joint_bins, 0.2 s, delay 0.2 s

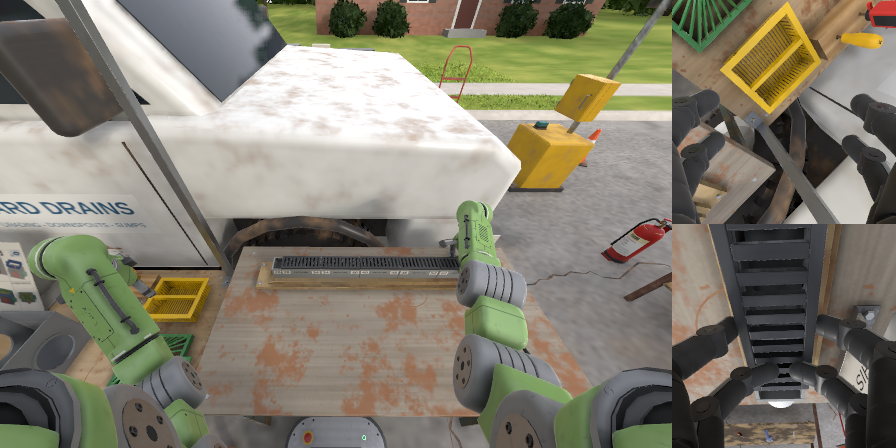R joints 23 40 32 14 17 -97 8, 616 -479 947, 1 -24 -97, 100 0 1, 51, tips 18 -38 147, 18 29 147, -18 11 141, -18 -12 141. L joints 46 -11 71 66 42 -122 -134, 436 571 1093, 32 32 -89, 57 69 45, 96, tips 18 57 147, 18 -55 147, -18 -56 147, -18 57 147. Torso joints 802. Base. Head 0 45. Camera 107 6 1652, 71 0 -71, 0 -100 0

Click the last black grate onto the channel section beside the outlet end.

127 114 153 129 135 113 133 71 128 131 127 128 125 126 128 125 126 128 131 126 130 128 128 128 130 128 126 195 128 128 128 128 128 128 128 128 128 128 128 128 128 128 128 128 128 128
